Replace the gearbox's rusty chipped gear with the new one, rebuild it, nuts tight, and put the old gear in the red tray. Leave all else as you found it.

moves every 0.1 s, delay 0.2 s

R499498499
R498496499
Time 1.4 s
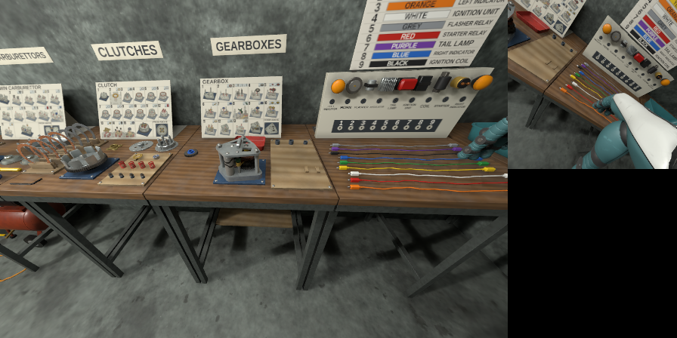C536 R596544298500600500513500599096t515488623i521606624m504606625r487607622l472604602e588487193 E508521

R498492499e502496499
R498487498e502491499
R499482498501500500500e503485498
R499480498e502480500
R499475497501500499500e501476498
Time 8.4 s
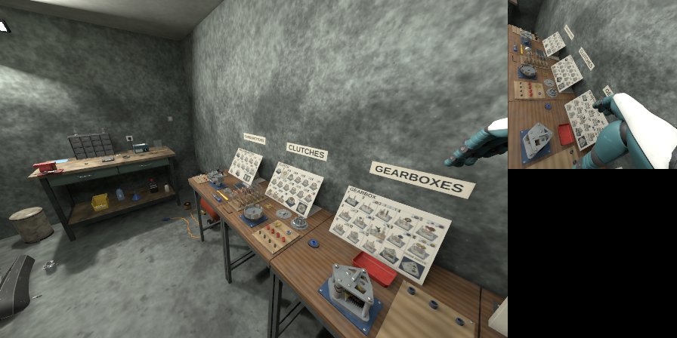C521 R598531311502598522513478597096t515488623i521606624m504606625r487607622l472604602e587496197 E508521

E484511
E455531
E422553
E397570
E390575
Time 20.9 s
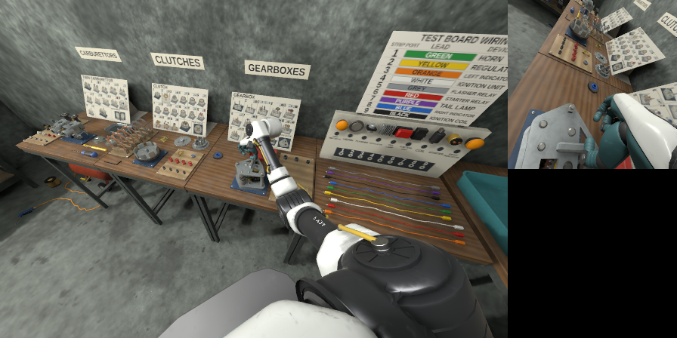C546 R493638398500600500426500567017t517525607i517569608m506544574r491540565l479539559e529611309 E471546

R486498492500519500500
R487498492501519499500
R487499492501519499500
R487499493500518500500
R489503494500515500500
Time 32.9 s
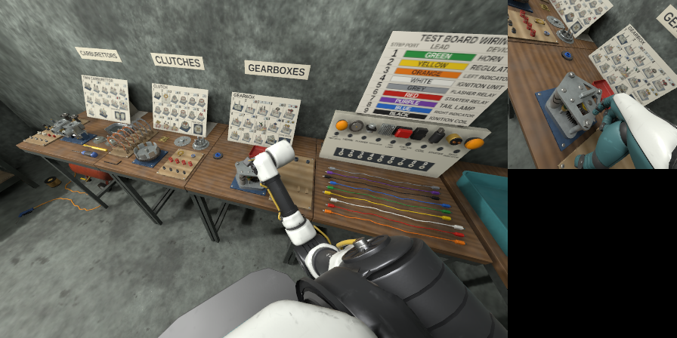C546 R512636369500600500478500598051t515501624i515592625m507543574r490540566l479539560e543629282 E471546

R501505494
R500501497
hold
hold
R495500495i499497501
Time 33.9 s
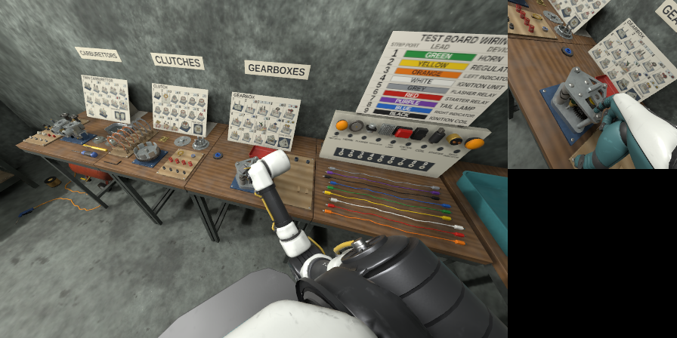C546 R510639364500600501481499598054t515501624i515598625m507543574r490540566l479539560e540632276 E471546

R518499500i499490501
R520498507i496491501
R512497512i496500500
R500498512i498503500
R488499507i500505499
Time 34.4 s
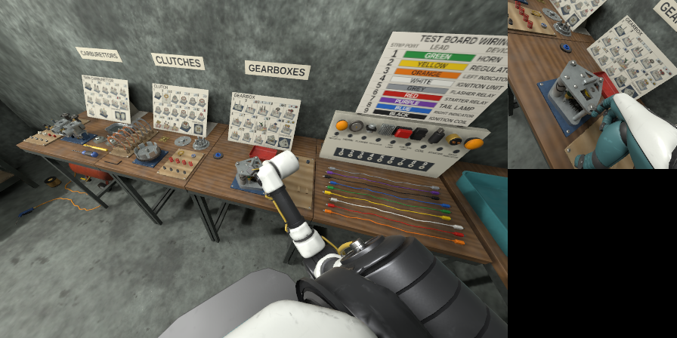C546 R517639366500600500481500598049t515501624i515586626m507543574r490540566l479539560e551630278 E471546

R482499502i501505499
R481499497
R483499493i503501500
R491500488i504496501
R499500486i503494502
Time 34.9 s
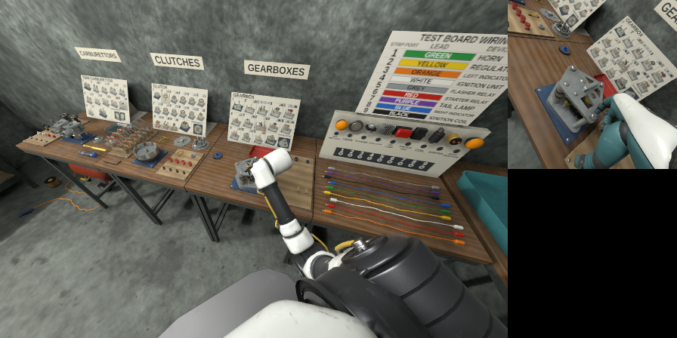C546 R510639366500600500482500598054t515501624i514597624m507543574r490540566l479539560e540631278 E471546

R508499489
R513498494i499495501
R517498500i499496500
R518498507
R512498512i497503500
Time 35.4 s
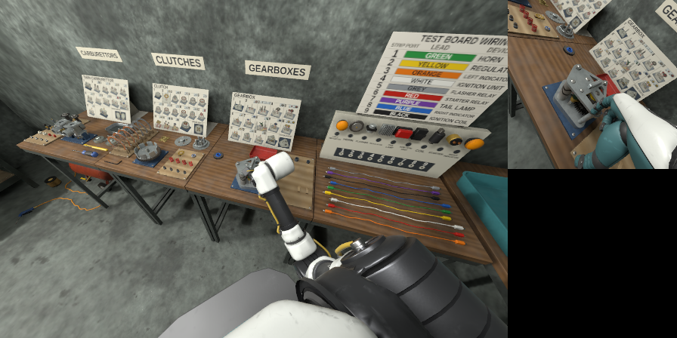C546 R514639363500600500480500598049t515501624i519587626m507543574r490540566l479539560e547631276 E471546

R501498513i497505499
R489499508i498503499
R482500503i499502499
R481500497i500502500
R484499492
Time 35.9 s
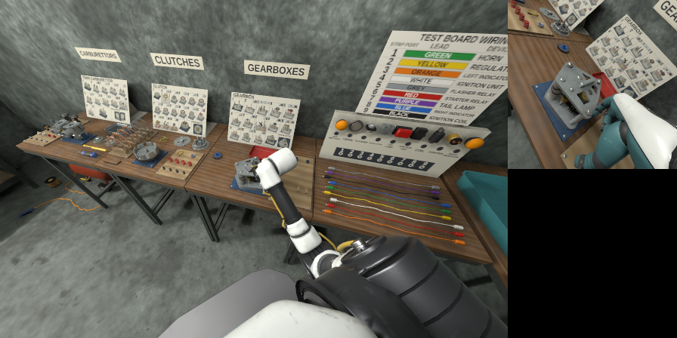C546 R514640367500600500482500598052t515501624i513593625m507543574r490540566l479539560e545630279 E471546

R491499488i503496501
R499499486i502493501
R508499488i501492501
R514499492i500492501
R517498500
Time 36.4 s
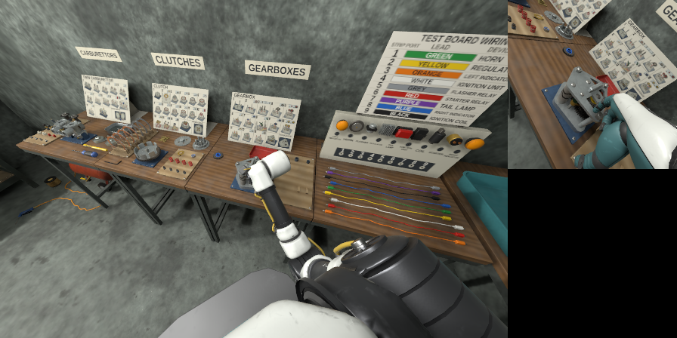C546 R511640363500600500481500598052t515501624i517593625m507543574r490540566l479539560e542632275 E471546

R518497507i498499501
R511498511i497503500
R501499512i498504500
R489500508i498503499
R482500503
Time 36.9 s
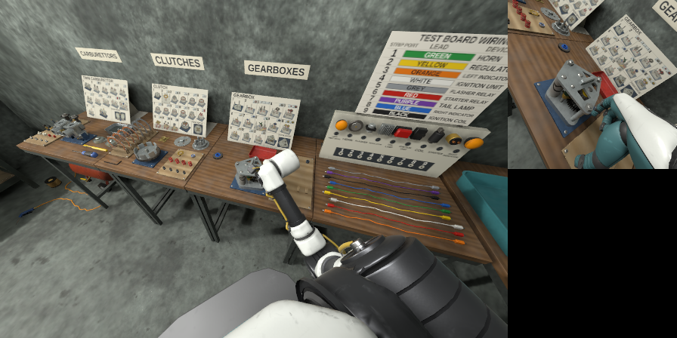C546 R516639366500600500481500598050t515501624i515590626m507543574r490540566l479539560e550630279 E471546

R482499497
R485499492i503500500
R492499488i504496501
R499499485i503493501
R507499487
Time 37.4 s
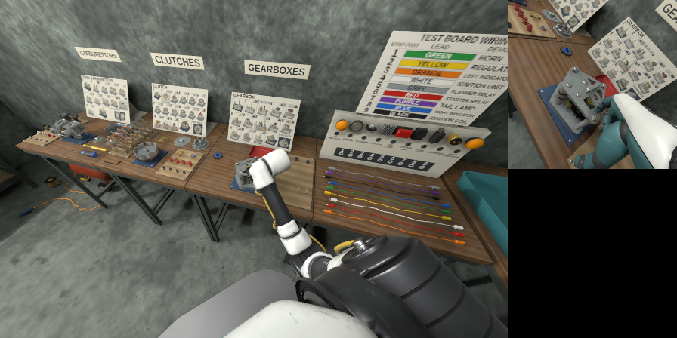C546 R510640365500600500481500598054t515501624i515598624m507543574r490540566l479539560e540631277 E471546

R513499492i500492501
R517498500i499493501
R519497507
R513497511
R502498512i497505500
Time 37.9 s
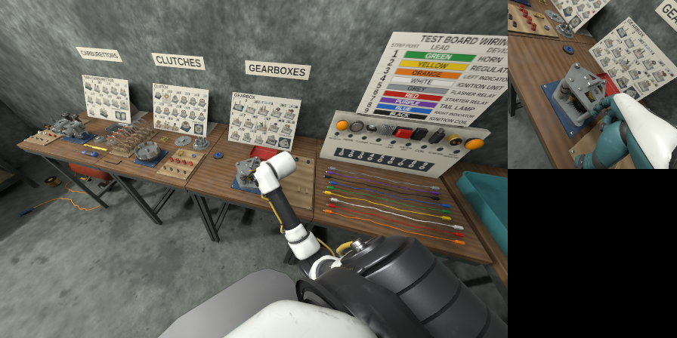C546 R516639364500600500480500598048t515501624i518585626m507543574r490540566l479539560e550631277 E471546

R489499508i498504500
R482499503
R486500500i500503499
Ri503501500
R498499498i503497500
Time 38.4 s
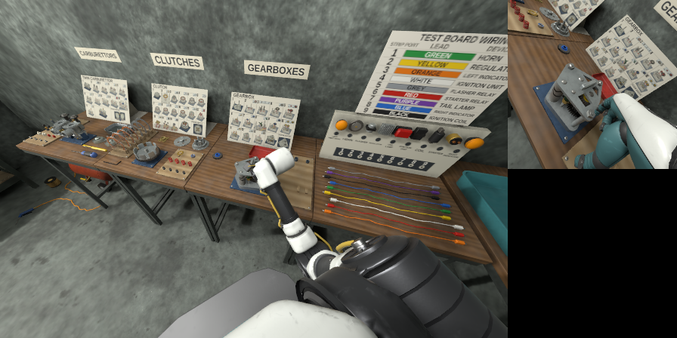C546 R513640367500600500482500598053t515501624i513595625m507543574r490540566l479539560e543630279 E471546

Ri503496501
hold
Ri502495501
Ri501494501
hold
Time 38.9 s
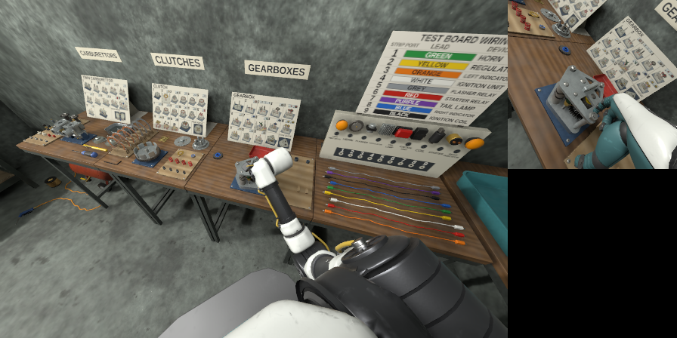C546 R512640367500600500481500598053t515501624i515595625m507543574r490540566l479539560e543630279 E471546

Ri501493501
Ri501493501
R498499497i501492501
R495498494
R492498490i501492501
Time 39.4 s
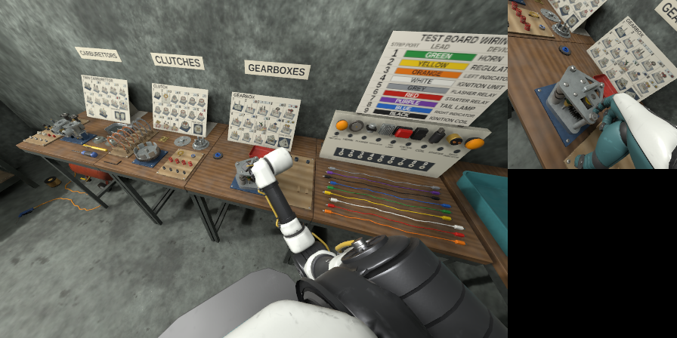C546 R512640367500600500481500598053t515501624i515595625m507543574r490540566l479539560e543630279 E471546

R495498486i500491501
R501498485
R508498488i499491501
R513499493
R517498501i498499500
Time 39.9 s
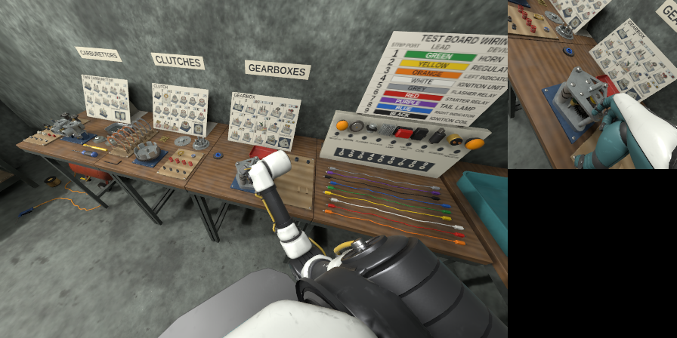C546 R511639363500600500481500598049t515501624i517587626m507543574r490540566l479539560e542632276 E471546

R516497507i499504499
R508497510i499507499
R498498510
R488499507
R482500503
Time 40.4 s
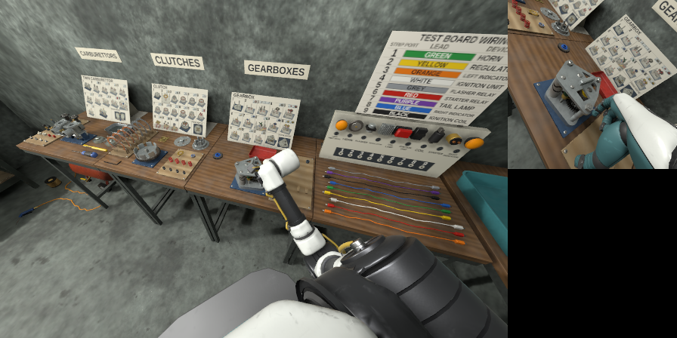C546 R516639366500600500481500598051t515501624i515591625m507543574r490540566l479539560e549630279 E471546

R483500497i501501500
R486499492
R493499487i504495501
R500500486i503493502
R507500488i502491502
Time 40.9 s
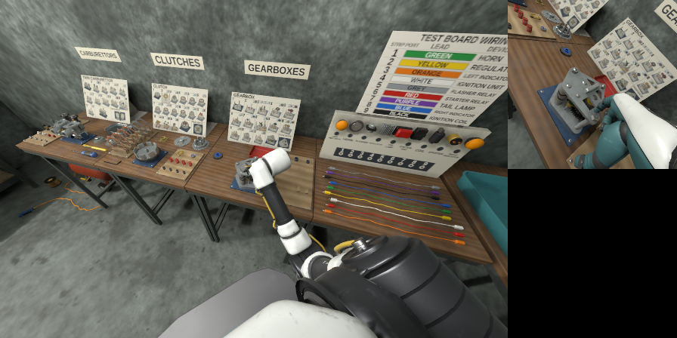C546 R510639365500600501481499598054t515501624i515598624m507543574r490540566l479539560e540631277 E471546

R513500493i500491502
R517499499i499491501
R518498506i495494500
R512497511i495501499
R501499512i497505499
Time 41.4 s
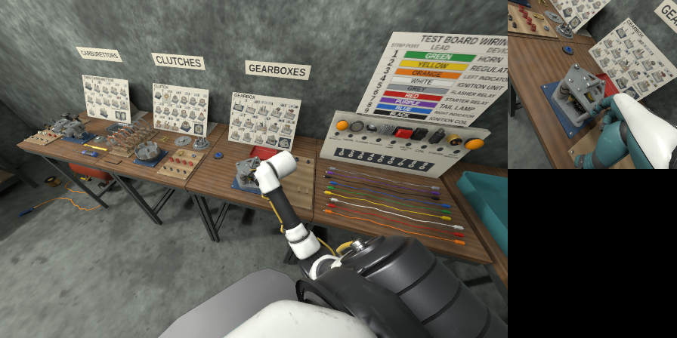C546 R516639364500600500480500598048t515501624i518584626m507543574r490540566l479539560e550631278 E471546

R489500508i499505499
R482500502
R482499496i500504500
R485498492i503501500
R492499487i504496501
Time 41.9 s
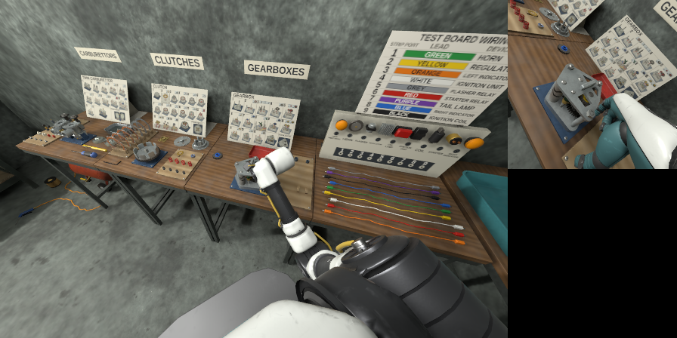C546 R512639367500600500482500598054t515501624i512597624m507543574r490540566l479539560e542631279 E471546

R500499486i503493501
R508500488i502492502
R513499493i500491502
R517499499
R518498506i495494500
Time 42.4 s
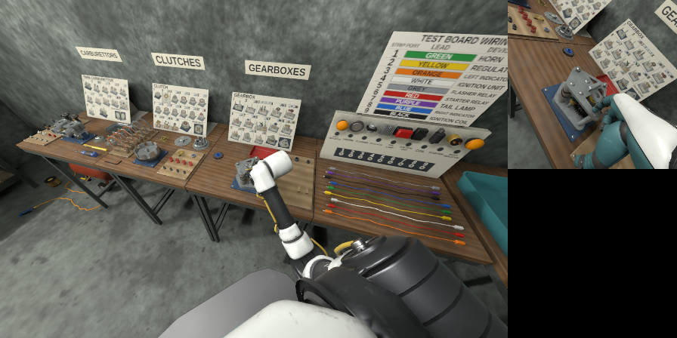C546 R512639363499600500480499598052t515501624i520594626m507543574r490540566l479539560e544632276 E471546

R514498511
R503499512i497504499
R489500508i499504499
R482500503i499504500
R486499499i500503500
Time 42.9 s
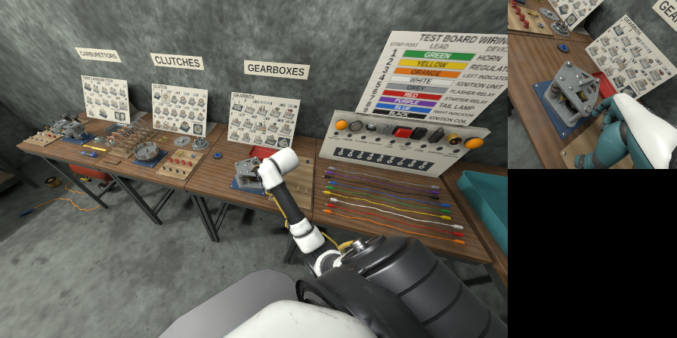C546 R515639367500600500481500598050t515501624i515589625m507543574r490540566l479539560e547630279 E471546

Ri502499501
hold
Ri501495501
hold
Ri501494500
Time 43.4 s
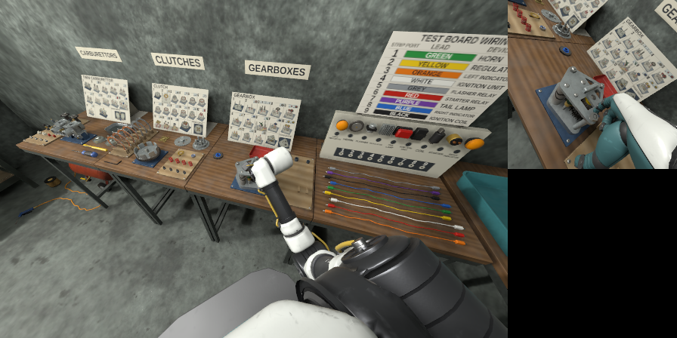C546 R512639367500600500481500598053t515501624i515596625m507543574r490540566l479539560e543630279 E471546

Ri501493500
hold
R499495500i500492501
R498490503
R495487506i500492501
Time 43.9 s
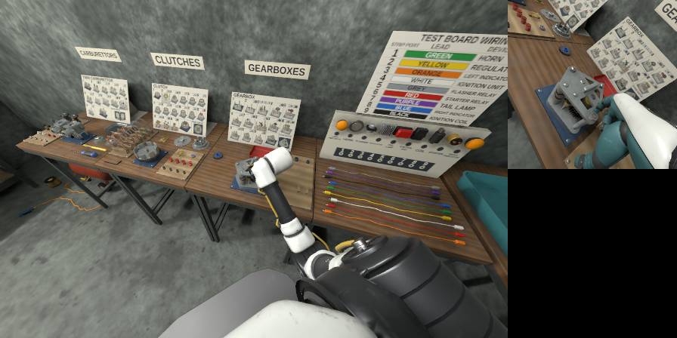C546 R512639367500600500481500598053t515501624i516594625m507543574r490540566l479539560e543630280 E471546

R489486508
R479490511i499502500
R470495516i499505500
R462498521
R458499524
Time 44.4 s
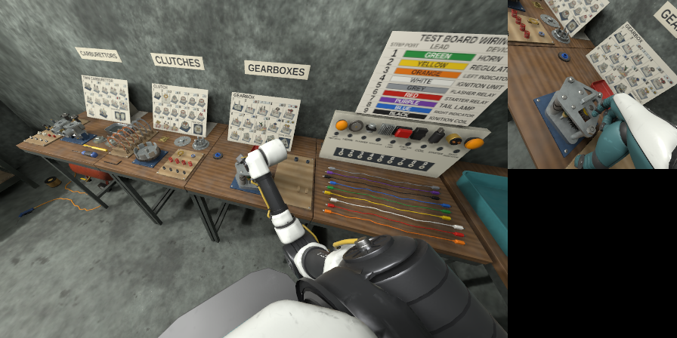C546 R504634373500600500481500598050t515501624i515590626m507543574r490540566l479539560e532628286 E471546

R459499523
R462499521
R471503516
R481509510
R491512502
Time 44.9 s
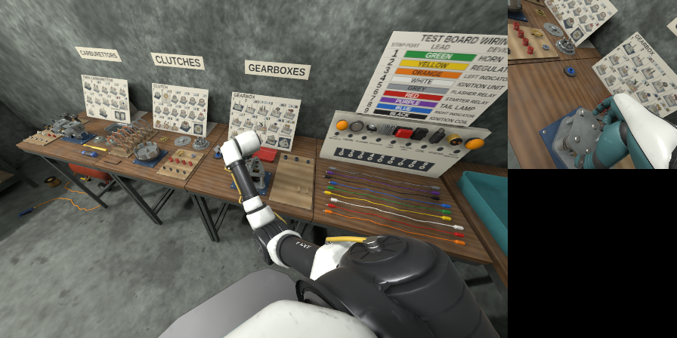C546 R485636385500600500481500598051t515501624i515592626m507543574r490540566l479539560e513620293 E471546

R497509494
R497505490
R493501489
R492500488i501498500
R496500486
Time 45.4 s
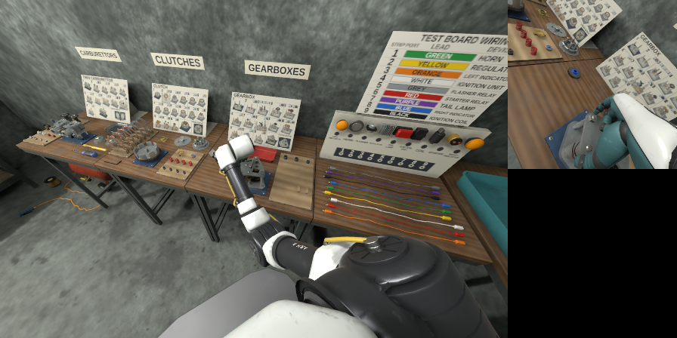C546 R482639383500600500481500598053t515501624i514596625m507543574r490540566l479539560e511621290 E471546

R504500487i501494501
R511499490i500494501
R516498497
R520497504
R516496511
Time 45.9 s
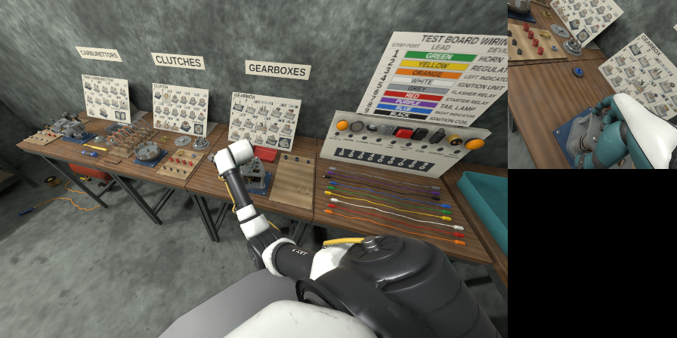C546 R485640379500600500480500598049t515501624i517587626m507543574r490540566l479539560e513623286 E471546

R506497513i497504499
R493498510i499503499
R484499505
R482499499
R483499493i502502500
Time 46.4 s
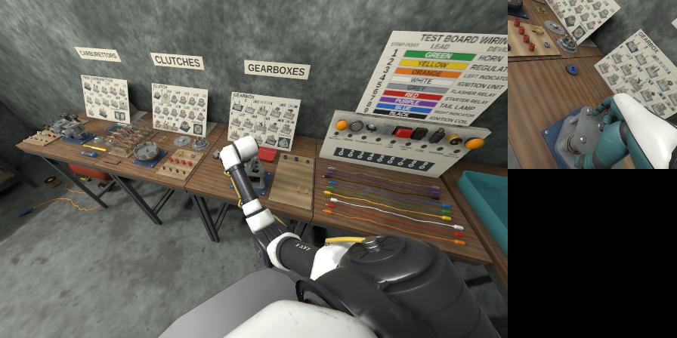C546 R484640384500600500481500598052t515501624i513593625m507543574r490540566l479539560e513621290 E471546

R489499488i503498501
R496500485i503496502
R505500487i501495502
R511499491i500495501
R516498498i498493501
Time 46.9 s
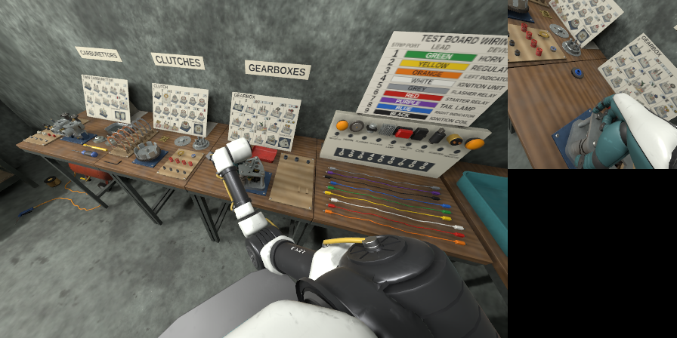C546 R482640380500600501481499598053t515501624i518596626m507543574r490540566l479539560e511622287 E471546

R519497505i498494500
R516497511i495499499
R506498513i497504499
R494498510i498505499
R485499505i500504500
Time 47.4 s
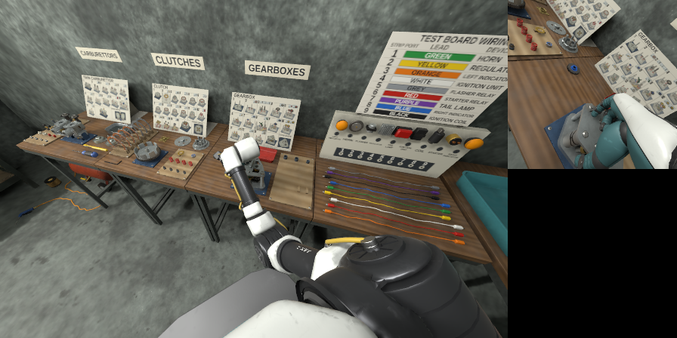C546 R487640383500600500481500598050t515501624i515589626m507543574r490540566l479539560e515622289 E471546

R485499500
hold
Ri503498500
R499498498
Ri502496500
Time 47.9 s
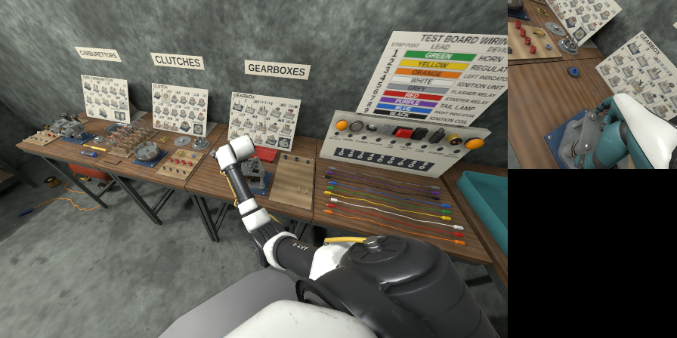C546 R484640384500600500482500598053t515501624i514596625m507543574r490540566l479539560e512621290 E471546

Ri502495501
R497499497i501494501
R493499494
R491498490i501493501
R494498486
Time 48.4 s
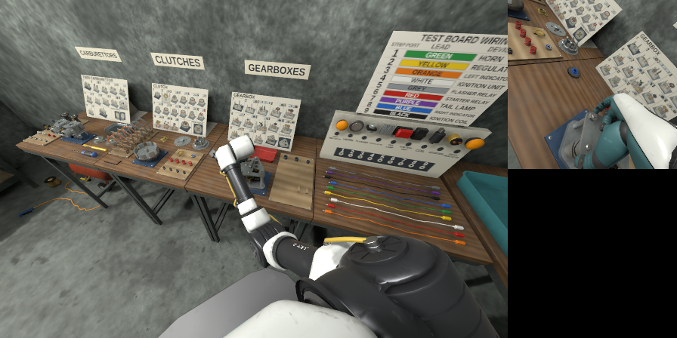C546 R482640383500600500481500598053t515501624i515596625m507543574r490540566l479539560e511621290 E471546

R500499486i501492501
R508499488i500492501
R514499493
R517498501i498500500
R515497508i498503500
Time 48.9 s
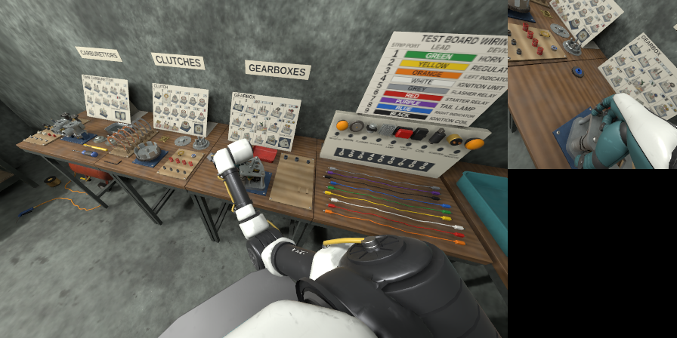C546 R485640379500600500481500598049t515501624i516587626m507543574r490540566l479539560e512623286 E471546

R507497511i499505499
R499497511i499506499
R489499506
R484500501i500502500
R482500495
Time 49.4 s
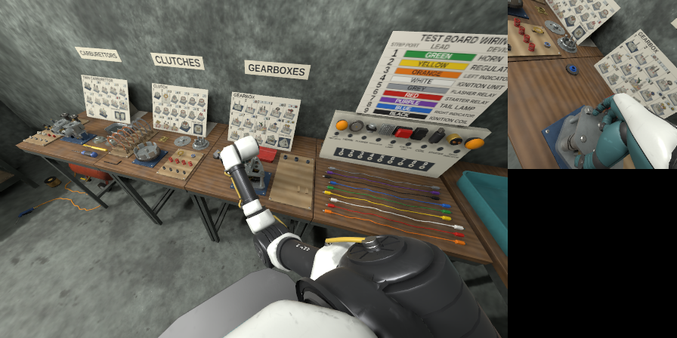C546 R485640384500600500481500598052t515501624i513593625m507543574r490540566l479539560e514622290 E471546

R486499491i502498501
R492499487i503495501
R500499485
R508499488i501492501
R513499492i500492501
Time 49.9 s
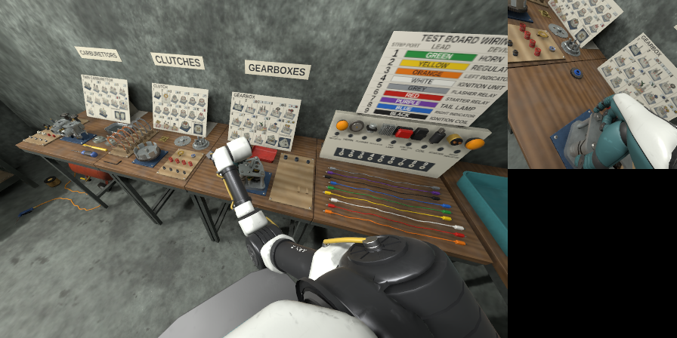C546 R482640380500600500481500598054t515501624i517596625m507543574r490540566l479539560e511622287 E471546

R517498500
R519497507i496496501
R513497512i496502500
R501498512i497506500
R489499507i499504499
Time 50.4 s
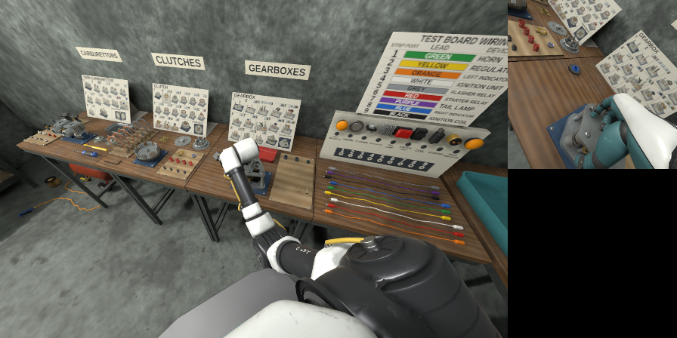C546 R488639383500600500481500598049t515501624i515588626m507543574r490540566l479539560e515623289 E471546

R482499501i500504499
R482499495
R485498490
R493498487i503496501
R501499486i502494501
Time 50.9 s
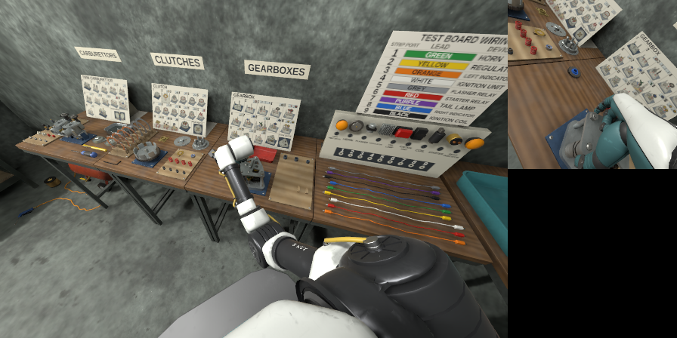C546 R481639382500600500481500598054t515501624i515597624m507543574r490540566l479539560e511621289 E471546

R508499488i501493501
R513499492i499492501
R517498500i498493501
R519497507i498496500
R512497512i497502500
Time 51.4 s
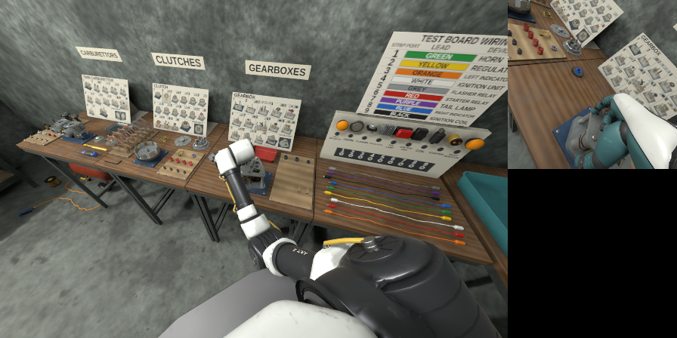C546 R485640379500600500480500598049t515501624i518587626m507543574r490540566l479539560e514623287 E471546

R501498512i497505500
R489499507i498505500
R482499502
R482498496
R486498491i503500500
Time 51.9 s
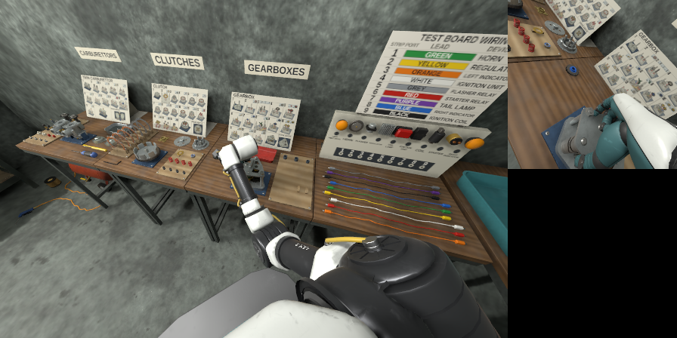C546 R485639384500600500481500598052t515501624i512593625m507543574r490540566l479539560e513621290 E471546

R493499487i503496500
R501499485i503494500
R508499488i501493501
R513498492i500493501
R517498500i498494501
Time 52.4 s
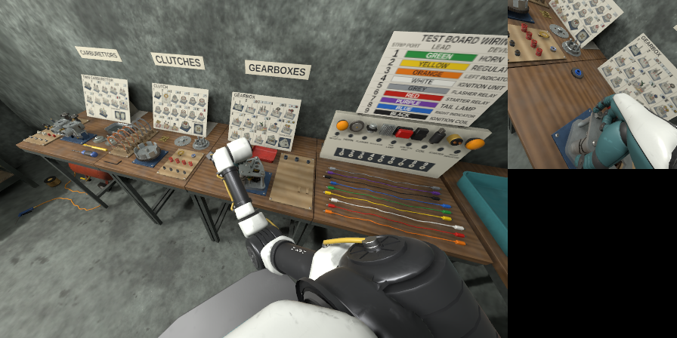C546 R483639379499600500481500598052t515501624i518594625m507543574r490540566l479539560e511622287 E471546

R519497507i497496500
R513497512i497502500
R502498512i497506499
R489499507i498505500
R483499503
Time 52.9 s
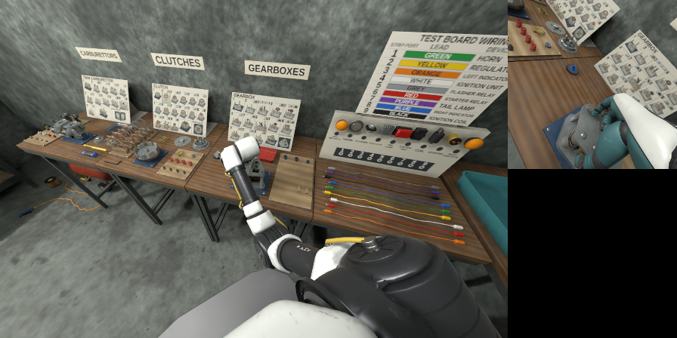C546 R487639383500600500481500598050t515501624i515589625m507543574r490540566l479539560e515622290 E471546

R487499499i500503500
Ri502501500
Ri502498500
Ri502497500
Ri502496501
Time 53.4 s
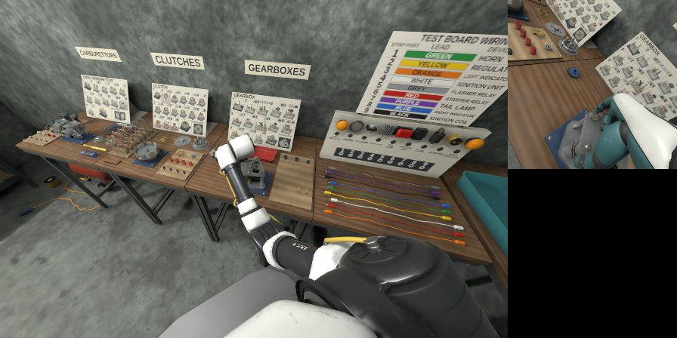C546 R483639384500600500481500598054t515501624i514596625m507543574r490540566l479539560e512621290 E471546

Ri502495501
R496498496i502494501
R492498493
R492498489i502493501
R497498486i501492501
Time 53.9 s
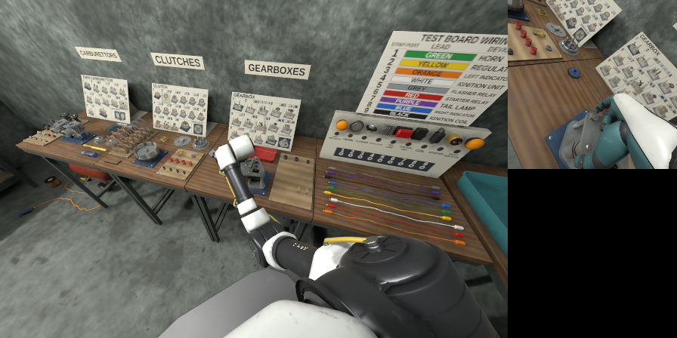C546 R482639383500600500481500598053t515501624i515596625m507543574r490540566l479539560e511621289 E471546

R505498486i500492501
R511499490i499493501
R515498497
R518497505i498499500
R513497510i498503499
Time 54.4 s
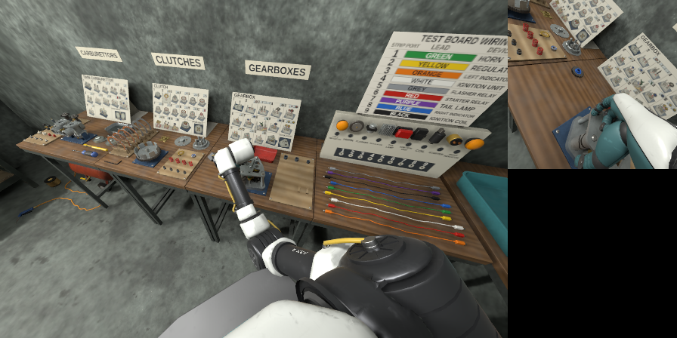C546 R486639380500600500481500598049t515501624i516587626m507543574r490540566l479539560e513623287 E471546

R504497512i499505499
R493498508i499505499
R485499504i500503500
R482500499
R484499493
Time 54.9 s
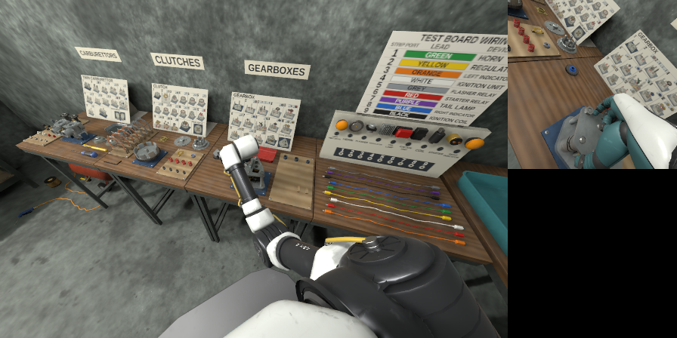C546 R485639384500600500481500598052t515501624i514593625m507543574r490540566l479539560e513621290 E471546

R490499488
R496499485i502495501
R505499487i501494501
R511499491i500494501
R515498498
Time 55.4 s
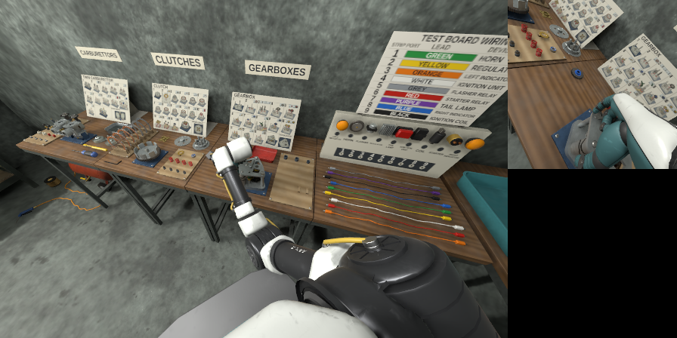C546 R482639380500600500481500598052t515501624i517593625m507543574r490540566l479539560e511622287 E471546

R517497505i498500500
R512497510i498502500
R504497512i498504499
R493499508i499503499
R485499504
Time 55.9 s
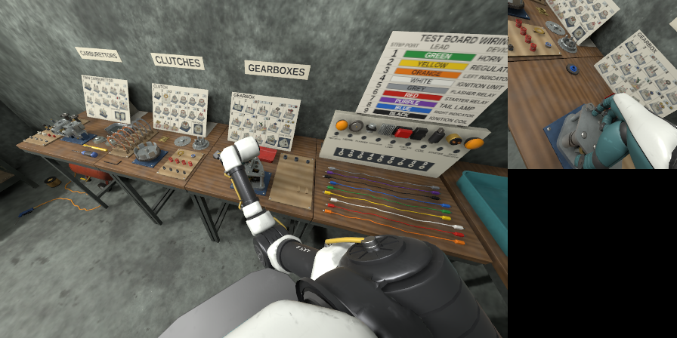C546 R487639383500600500481500598051t515501624i515590626m507543574r490540566l479539560e515622290 E471546

R483499498i501502500
R485499493
R491499489i502496501
R497499486i501494501
R505498487
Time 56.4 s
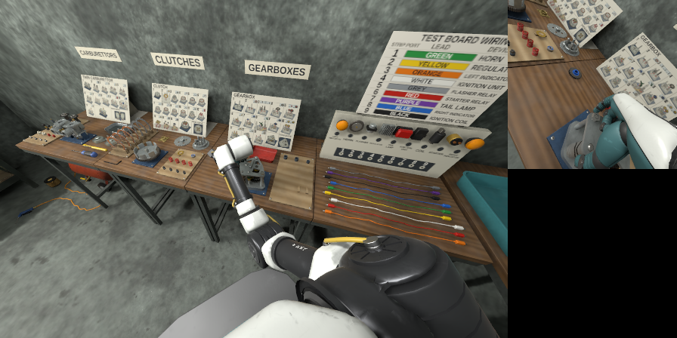C546 R481639382500600500481500598053t515501624i516596625m507543574r490540566l479539560e510621289 E471546

R511498491i499495500
R514498498i498498500
R517497505
R512497510i498503500
R504497512i499504500
